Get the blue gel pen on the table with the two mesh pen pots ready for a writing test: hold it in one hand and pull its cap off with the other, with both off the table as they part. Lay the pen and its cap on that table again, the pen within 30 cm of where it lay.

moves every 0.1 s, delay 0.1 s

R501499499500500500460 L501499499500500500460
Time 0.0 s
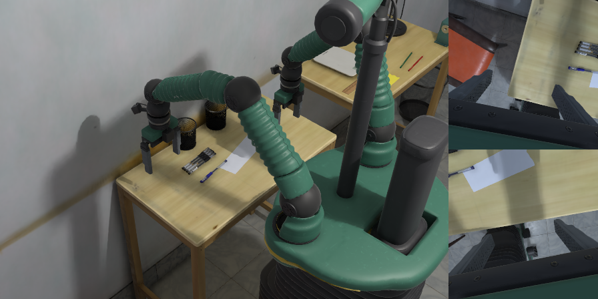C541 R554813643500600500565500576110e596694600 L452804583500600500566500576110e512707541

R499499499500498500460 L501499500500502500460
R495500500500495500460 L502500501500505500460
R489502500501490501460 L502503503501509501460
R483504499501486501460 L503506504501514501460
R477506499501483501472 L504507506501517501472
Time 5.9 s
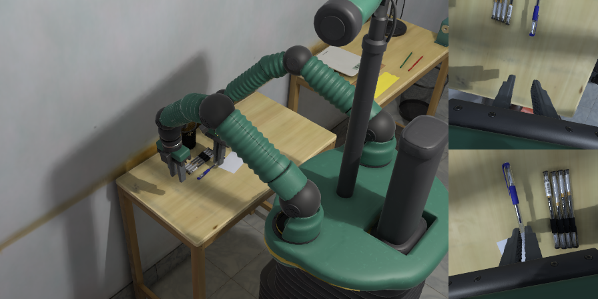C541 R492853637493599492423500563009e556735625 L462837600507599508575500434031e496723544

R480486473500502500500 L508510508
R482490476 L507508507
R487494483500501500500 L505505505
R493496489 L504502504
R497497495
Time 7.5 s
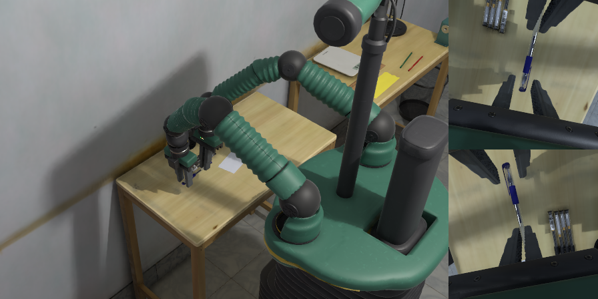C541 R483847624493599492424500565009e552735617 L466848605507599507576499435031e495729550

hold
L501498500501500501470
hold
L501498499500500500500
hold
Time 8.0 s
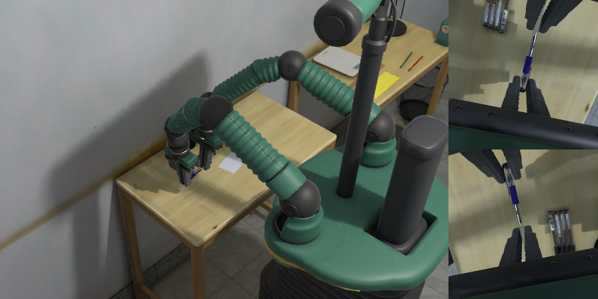C541 R483847624493599492424500565009e552735617 L466848605506599508576500435013e495728550

L501499500
hold
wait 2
L498498495499496501500
R501498500500500499500 L495498491499492501500
R502498501501500499500 L494499490499491501500
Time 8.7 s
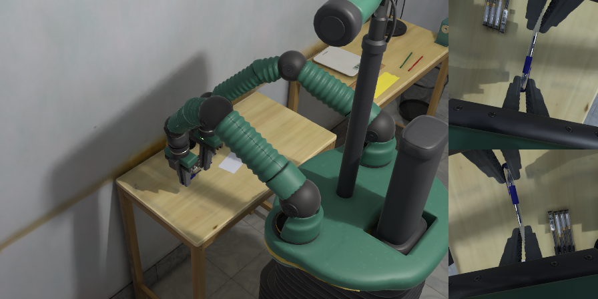C541 R482847623493599492424500565009e551736617 L466848604506600508578500438012e495728549

L493499490498493501500
L492499492498500502500
L492499494498509502500
L492499495499514502500
L493499495499513502500
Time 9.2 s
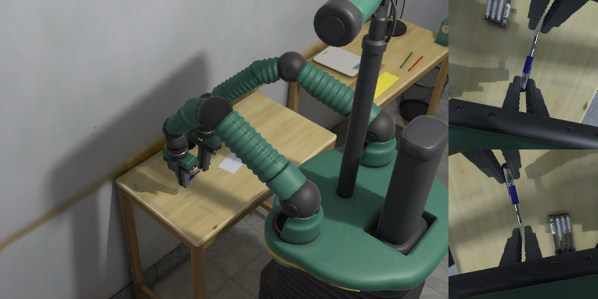C541 R481847622493599492424500565009e551736617 L465848603507600507577500436012e495728549

L495499494498503502500
L497499492498492502500
L497499492498486502500
L496499493498486502500
L495499494498496501500
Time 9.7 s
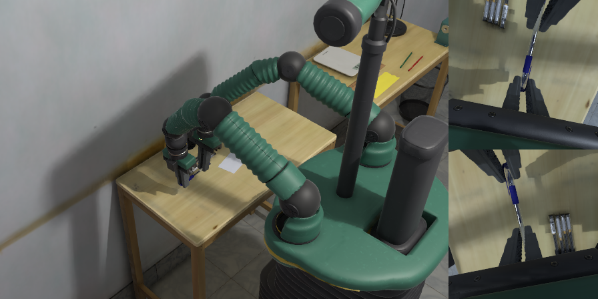C541 R481847622493599492424500565009e551736617 L465848603506600508579500439012e495728549

L494499495499506502500
L494499495499506502500
L495499494
hold
hold
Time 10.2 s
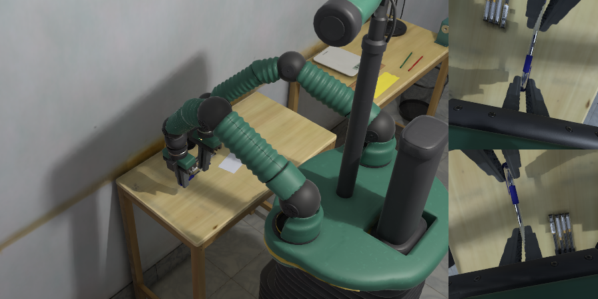C541 R481847622493599492424500565009e551736617 L465848603506599508576500435012e495728548

R503498503501500499500 L497499497499507501500
R501498500501500499500 L499498500499512500500
L500498500500503500500
L502498499500490500500
L503498498500485500500
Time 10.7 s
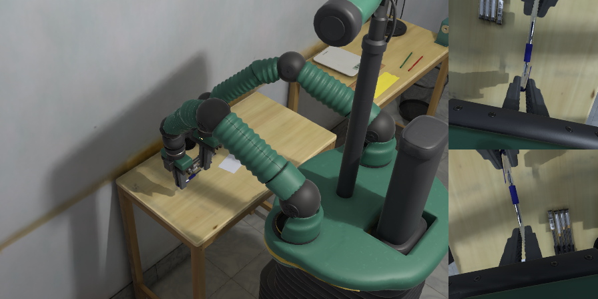C541 R483847624495600494424500565009e551736617 L463848601506600505571500429012e494729548

L503498499500486501500
L502499500500497501500
L500498500500508500500
L500498500500509500500
hold
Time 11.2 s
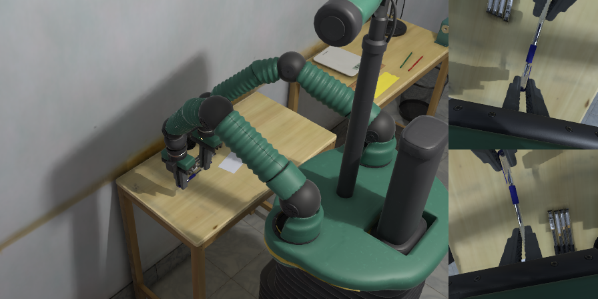C541 R483847624495600494424500565009e551736617 L463848601505600506577500436012e495728548

hold
hold
hold
L499499498
R501499499500500501500 L496499495500500499500
R501499499499500501500 L494498493501500499500
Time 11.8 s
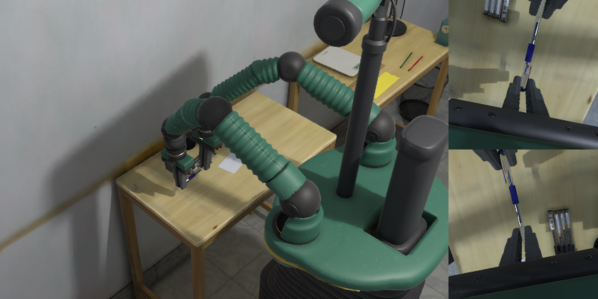C541 R483847624495600494424500565009e551736617 L463848600505600506576500435012e494728548

R501499500499500501500 L493498491
R501500500 L491500490501500500500
R501503500500500501500 L491503490501500499500
R501509500 L493509491
R501514500499500501500 L495514494
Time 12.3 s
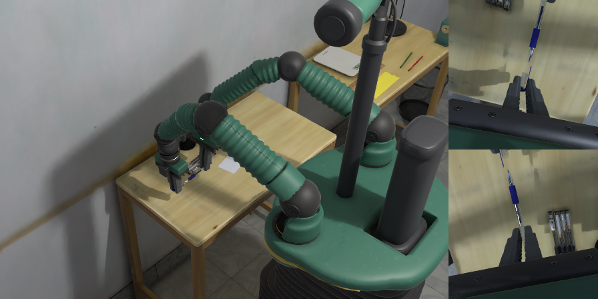C541 R482848624493600493424500565009e551736617 L458849596507599507576500435012e491729544

R501518500 L497518496
R501520500 L499520498
R502519500 L501518499
R501516500 L501514500
R501511500 L501510500
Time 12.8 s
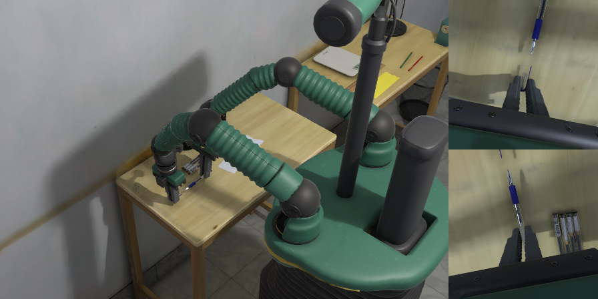C541 R482858624493599492424500565009e549742619 L457859594507599508576499435012e488736545

R501506500500500500524 L502506500500500500520
L502502500
hold
R501499500
hold
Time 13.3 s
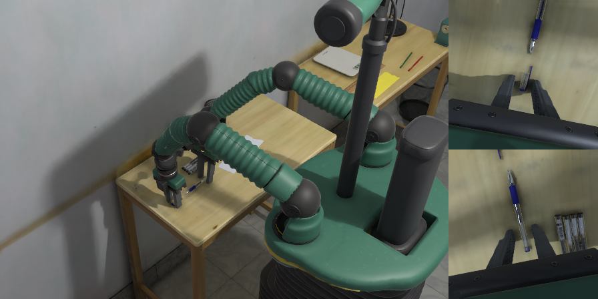C541 R482862624493599492424500565033e548745619 L457862594507599508576500435032e487739546

hold
hold
R502494500 L501494500
R502488500500500500512 L501488500500500500512
R502479500 L501479499
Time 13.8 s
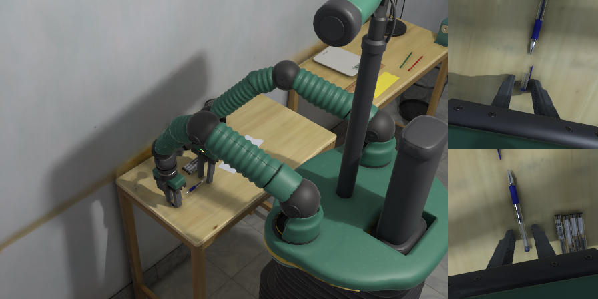C541 R482860624493599492424500565038e549744619 L457860594507599508576499435039e487737545

R503471501 L500471498
R504463503 L498463497
R505460505500500500516 L497459495500500500516
R508459507 L495459493
R509461509500500500500 L494461491
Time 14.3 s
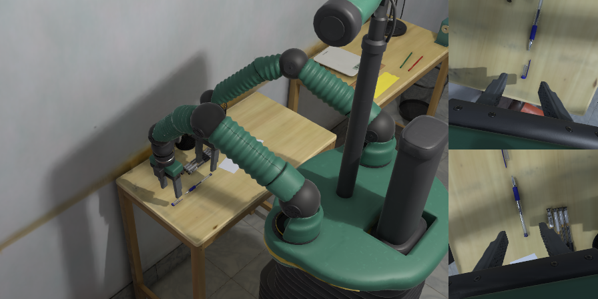C541 R484844625493599492424500565061e553734618 L455844593507599508576500435060e491728541

R508471508 L495471492
R506482505 L497482494
R504492503 L498492497
L500497499
hold
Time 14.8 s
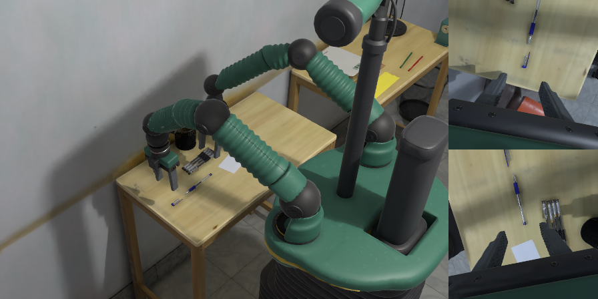C541 R487834629493599492424500565061e558726619 L453834589507599508576500435060e493722537

hold
hold
hold
hold
hold
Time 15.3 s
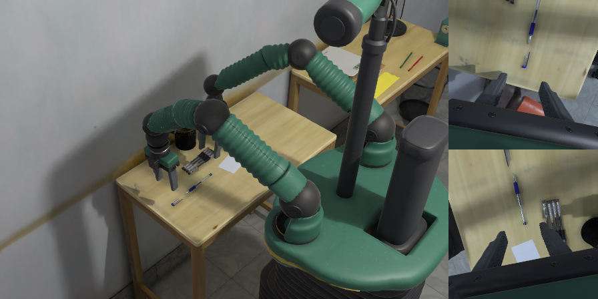C541 R487834629493599492424500565061e558726619 L453834589507599508576500435060e493722537

hold
hold
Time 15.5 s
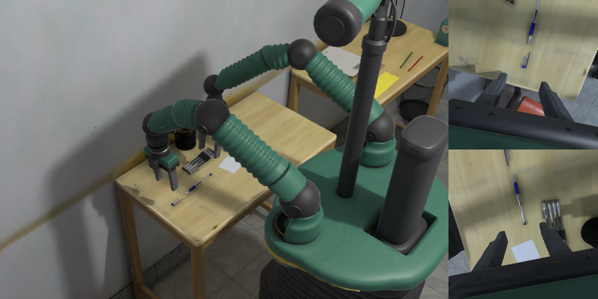C541 R487834629493599492424500565061e558726619 L453834589507599508576500435060e493722537

hold
hold
hold
hold
L501498500
done
